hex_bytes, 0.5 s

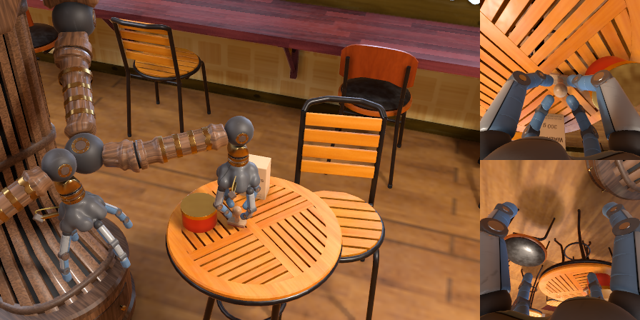R -369 1103 1068, 21 98 -3, 60 -10 79, 195, tips 0 -110 179, 109 0 179, 0 109 179, -109 0 179. L 5 1133 1268, 0 100 0, -80 -1 -59, 43, tips 0 32 178, 31 0 178, 0 -31 178, -32 0 178. Camera 1841, 1 60 80, 100 -1 0

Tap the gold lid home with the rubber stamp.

8008008008008008000008008008008008008008008008008008008008037FB818800800800E478007C67F77C88007FD80083E7FD8368007FC
